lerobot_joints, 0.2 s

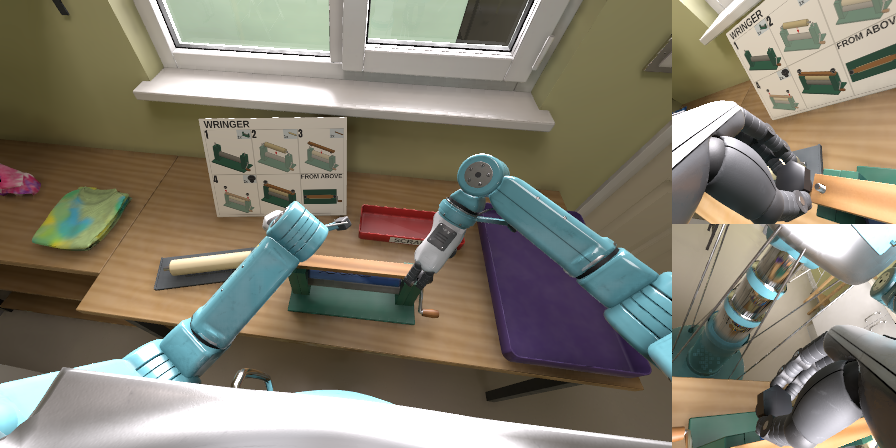R joints 47 28 -55 83 87 -98 -96, 377 -142 961, 0 0 -100, -77 64 0, 27, tips 15 23 124, 21 65 126, 4 66 125. L joints 15 6 -36 107 -25 -105 71, 420 148 952, 1 0 -100, -72 -69 0, 27, tips 15 -24 124, 21 -66 126, 4 -67 125. Torso joints 447. Base. Head 6 54. Camera 102 8 1495, 58 6 -81, 11 -99 0
{"right_j1.pos": 47.1, "right_j2.pos": 28.3, "right_j3.pos": -55.2, "right_j4.pos": 82.6, "right_j5.pos": 86.9, "right_j6.pos": -97.5, "right_j7.pos": -95.9, "right_grip.pos": 28, "right_thumb_x.pos": 14.8, "right_thumb_y.pos": 23.1, "right_thumb_z.pos": 124.5, "right_index_x.pos": 21.2, "right_index_y.pos": 64.9, "right_index_z.pos": 126.3, "right_middle_x.pos": 3.7, "right_middle_y.pos": 65.8, "right_middle_z.pos": 125.2, "left_j1.pos": 15.4, "left_j2.pos": 5.7, "left_j3.pos": -36.0, "left_j4.pos": 107.3, "left_j5.pos": -25.0, "left_j6.pos": -105.1, "left_j7.pos": 70.6, "left_grip.pos": 29, "left_thumb_x.pos": 14.9, "left_thumb_y.pos": -23.8, "left_thumb_z.pos": 124.3, "left_index_x.pos": 21.0, "left_index_y.pos": -65.9, "left_index_z.pos": 125.6, "left_middle_x.pos": 4.2, "left_middle_y.pos": -66.7, "left_middle_z.pos": 124.9, "t1.pos": 447.5, "forward.pos": 0.0, "left.pos": 0.0, "turn_left.pos": 0.0, "pan.pos": 6.0, "tilt.pos": 54.1}

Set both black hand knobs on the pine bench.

{"right_j1.pos": 40.8, "right_j2.pos": 33.1, "right_j3.pos": -52.6, "right_j4.pos": 93.2, "right_j5.pos": 85.8, "right_j6.pos": -90.9, "right_j7.pos": -84.3, "right_grip.pos": 13, "right_thumb_x.pos": 16.9, "right_thumb_y.pos": 45.3, "right_thumb_z.pos": 118.4, "right_index_x.pos": 20.2, "right_index_y.pos": 47.1, "right_index_z.pos": 120.4, "right_middle_x.pos": 4.0, "right_middle_y.pos": 58.6, "right_middle_z.pos": 122.5, "left_j1.pos": 10.9, "left_j2.pos": 12.8, "left_j3.pos": -36.2, "left_j4.pos": 118.0, "left_j5.pos": -20.4, "left_j6.pos": -103.5, "left_j7.pos": 64.3, "left_grip.pos": 14, "left_thumb_x.pos": 17.0, "left_thumb_y.pos": -43.1, "left_thumb_z.pos": 119.2, "left_index_x.pos": 20.3, "left_index_y.pos": -52.6, "left_index_z.pos": 121.5, "left_middle_x.pos": 4.5, "left_middle_y.pos": -59.9, "left_middle_z.pos": 123.2, "t1.pos": 447.5, "forward.pos": -0.1, "left.pos": 0.0, "turn_left.pos": 0.0, "pan.pos": 6.0, "tilt.pos": 54.1}
